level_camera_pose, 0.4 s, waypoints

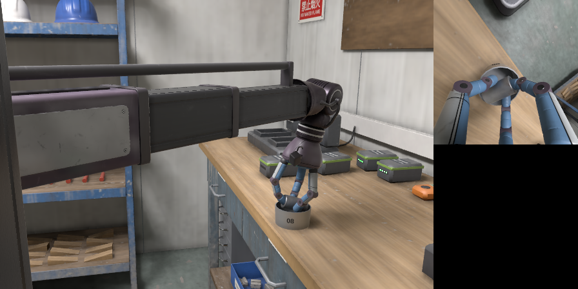R 168 328 855, -24 97 -2, -57 -12 82, 25, tips 0 -25 147, 11 6 142, -21 13 146. Camera 1231, 0 22 97, 100 0 0
R542582464476597498443488582025t500500500i500500500m500500500

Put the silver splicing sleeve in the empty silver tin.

R542582464476597498443488582033t500497500i506504501m496501500
